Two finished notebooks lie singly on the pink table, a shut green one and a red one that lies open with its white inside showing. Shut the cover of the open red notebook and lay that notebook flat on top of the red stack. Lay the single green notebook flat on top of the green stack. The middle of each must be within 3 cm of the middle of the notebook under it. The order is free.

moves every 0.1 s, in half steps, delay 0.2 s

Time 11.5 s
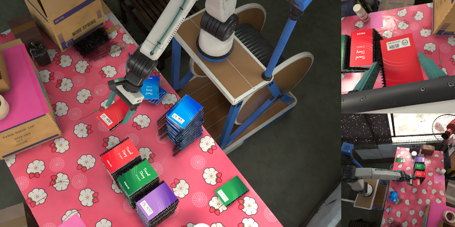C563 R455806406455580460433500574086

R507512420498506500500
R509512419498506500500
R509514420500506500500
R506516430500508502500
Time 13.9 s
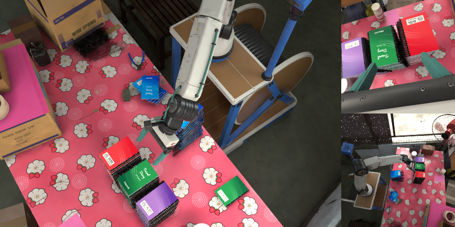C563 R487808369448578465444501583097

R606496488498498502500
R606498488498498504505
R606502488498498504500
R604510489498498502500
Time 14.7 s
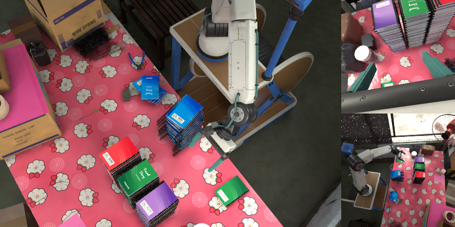C563 R534811364445574461442500581102

R582566491500500504500
R575572492500498504500
R573576494
R569578494500498502500
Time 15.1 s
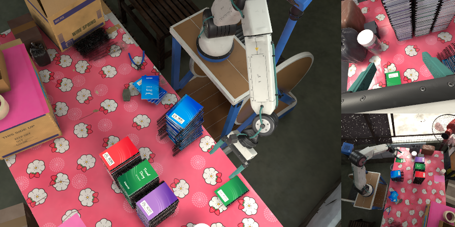C563 R553824362443572460442499582103

R563584493500498504500
R559588495498500504500
R549594495498500504500
R537596496498500504503
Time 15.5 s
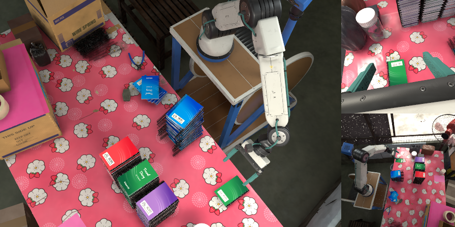C563 R568842360441570460441497581105

R527596497496502504500
R518588498494502501500
R512570499494502501500
R508546499
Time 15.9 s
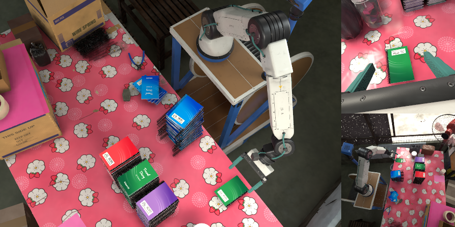C563 R576863359438567458443498582108

R504522498498500500500
R500506500
hold
hold
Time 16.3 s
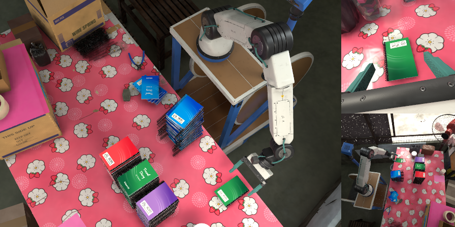C563 R577872359438566457443500582108

R491508493
R480520484
R473528475
R471532473
R478532479
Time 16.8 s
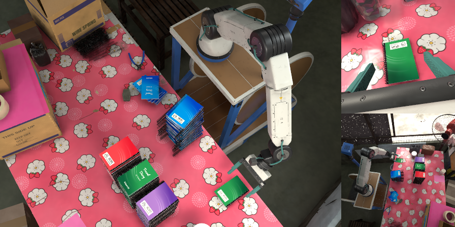C563 R575874357438566457443500582108

R487530490500500500497
R496522498
R498514500
R500506500
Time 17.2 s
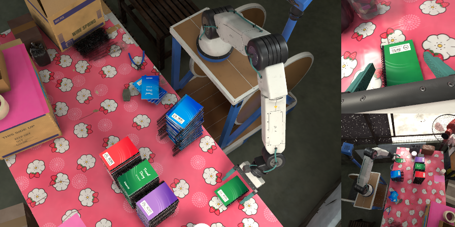C563 R570881353438566457443500582108

hold
hold
R500498500500500500468
hold
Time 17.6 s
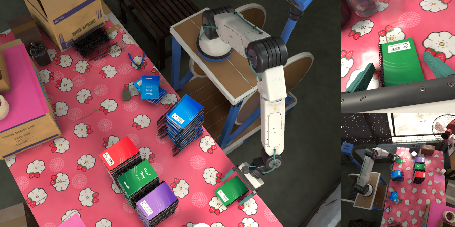C563 R570883353438566457443500582108

R500500500
hold
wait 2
R500480500
R500456500
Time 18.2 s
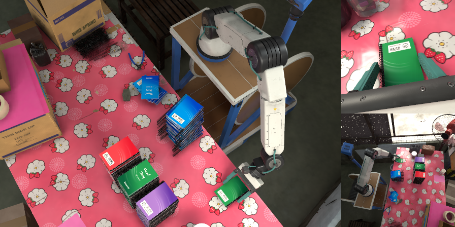C563 R570883353438566457443500582086

R494434499
R488422501502498502500
R484410500
R478406498
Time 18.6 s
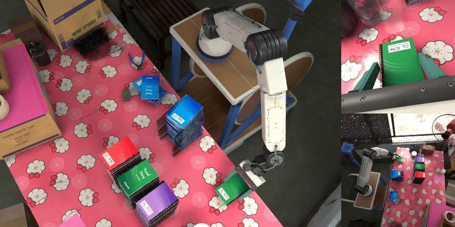C563 R569872353438566457443500582086

R472404497
R468406498
R460406498498500500500
R454410495
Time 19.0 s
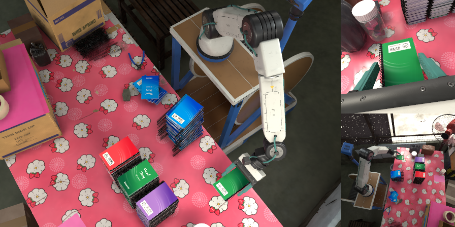C563 R564852352438566457442499582086

R452412495496502502500
R452412495
R452412497496500502500
R448414496
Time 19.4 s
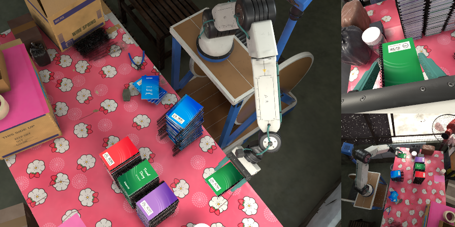C563 R554832351438565456443501582086

R440420493496500500500
R430430492
R418446493
R410464494500502502500
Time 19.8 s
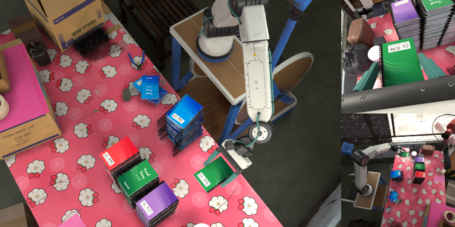C563 R541813350438563454443503582086

R404480493502502500500
R404492493
R406500494502500498500
R416502493504500500500
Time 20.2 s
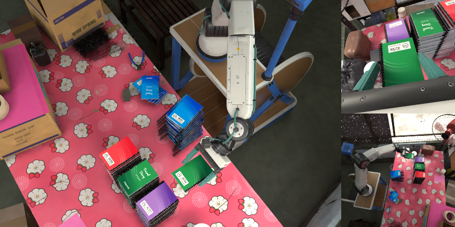C563 R521806348438564455443502582086

R436502495504500500500
R458502497
R480498500
R494500499500498500500
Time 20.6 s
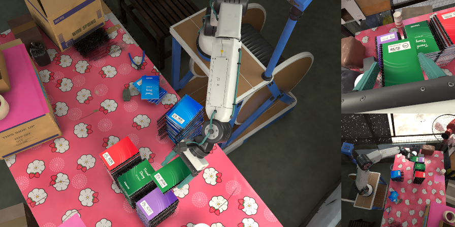C563 R504807347438566457443500582086

hold
hold
R484502502
R463506506
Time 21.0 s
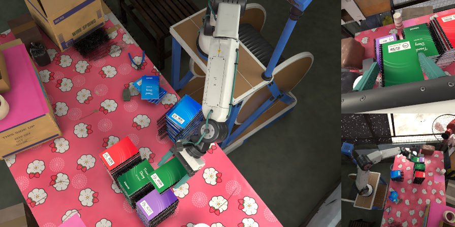C563 R503807347438566456442500582086

R443510508
R431510508
R422512511
R422514511
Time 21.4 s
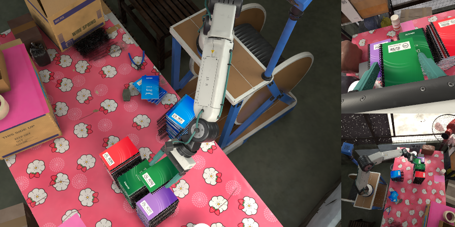C563 R493809348438566457443500582086

R431516508
R445518506
R469524505
R490532503500498500500
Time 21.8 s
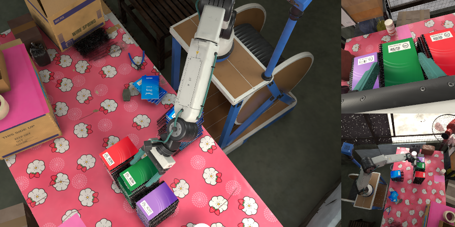C563 R477812350438566456442500582086

R500524500
R500514500500500500511
R502506500
hold
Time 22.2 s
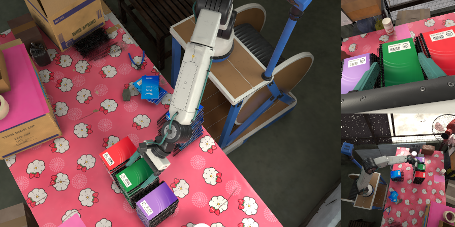C563 R474818350439566456442500581086

hold
R500500500
hold
hold
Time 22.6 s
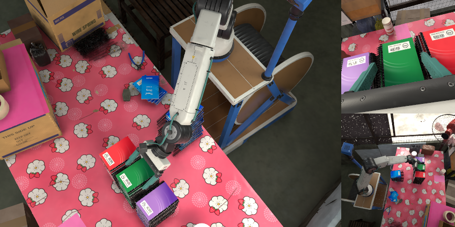C563 R475818350439566456442500581097

hold
R502482502
R506464505500500500503
R517450512
R528446519500500500507
R543446529
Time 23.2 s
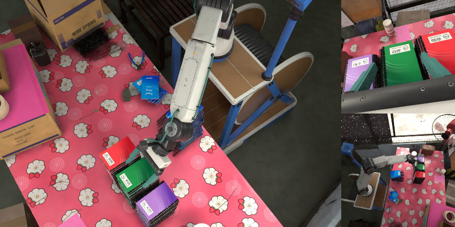C563 R476813351439566456442500581097

R554452538500500500504
R554456540
R546462535
R535472526
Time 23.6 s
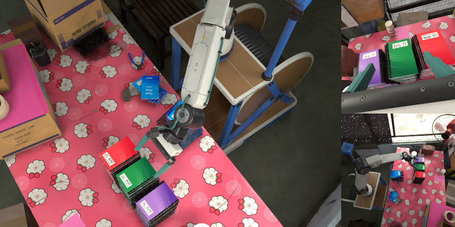C563 R486801358439565456442500581108

R526480517
R513492510
R504496502
hold
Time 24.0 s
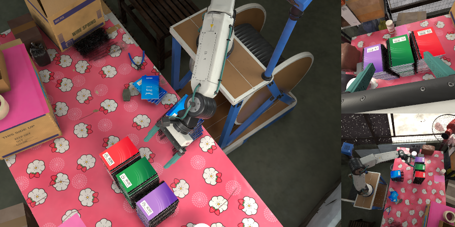C563 R493796363439565456442500581108

hold
hold
hold
hold
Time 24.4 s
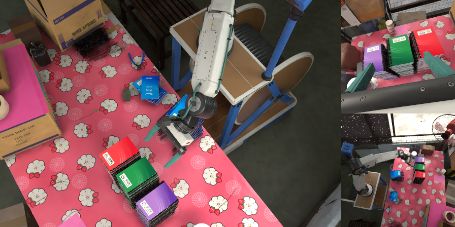C563 R493796363439565456442500581108

hold
hold
hold
hold
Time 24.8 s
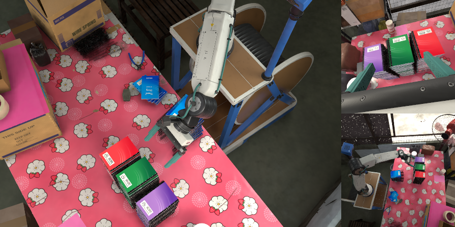C563 R493796363439565456442500581108

done
